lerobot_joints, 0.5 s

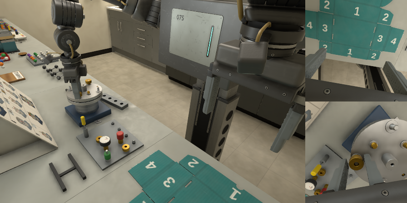R joints 116 30 -124 113 -63 13 20, 490 -236 138, 0 0 -100, -51 -86 0, 31. L joints -26 139 40 121 -67 38 157, 424 346 323, 0 0 -100, 0 -100 0, 110. Torso joints 751. Base. Camera 697 438 517, -56 -63 -53, -76 65 3
{"right_j1.pos": 115.8, "right_j2.pos": 29.9, "right_j3.pos": -124.0, "right_j4.pos": 113.3, "right_j5.pos": -62.8, "right_j6.pos": 12.6, "right_j7.pos": 20.2, "right_grip.pos": 29, "left_j1.pos": -26.0, "left_j2.pos": 139.2, "left_j3.pos": 40.3, "left_j4.pos": 120.5, "left_j5.pos": -67.2, "left_j6.pos": 37.5, "left_j7.pos": 156.7, "left_grip.pos": 100, "t1.pos": 751.5, "forward.pos": 0.0, "left.pos": 0.0, "turn_left.pos": 0.0}

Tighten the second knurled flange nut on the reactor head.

{"right_j1.pos": 116.9, "right_j2.pos": 29.4, "right_j3.pos": -125.9, "right_j4.pos": 113.7, "right_j5.pos": -61.0, "right_j6.pos": 12.8, "right_j7.pos": -50.0, "right_grip.pos": 29, "left_j1.pos": -26.0, "left_j2.pos": 139.2, "left_j3.pos": 40.3, "left_j4.pos": 120.6, "left_j5.pos": -67.2, "left_j6.pos": 37.5, "left_j7.pos": 156.8, "left_grip.pos": 100, "t1.pos": 751.7, "forward.pos": 0.0, "left.pos": 0.0, "turn_left.pos": 0.0}
